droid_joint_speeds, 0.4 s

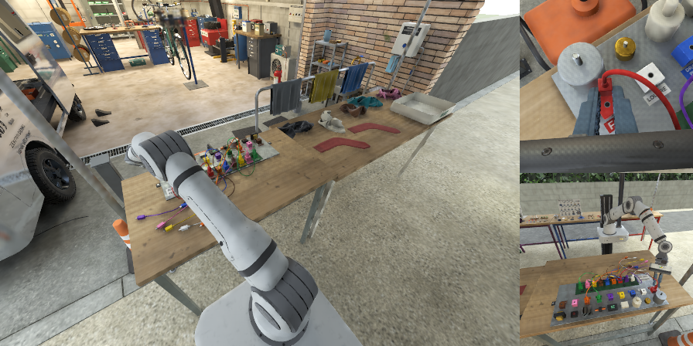R joints -17 57 67 -47 38 80, 837 128 82, 54 -30 -79, -50 -87 -1, 13. Torso joints 523. Base. Camera -7 106 708, 60 -39 -70, -54 -84 0

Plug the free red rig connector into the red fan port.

[0.00, 0.01, -0.01, 0.01, 0.01, -0.01, 1.00, 0.000, 0.000, 0.000, 0.000]
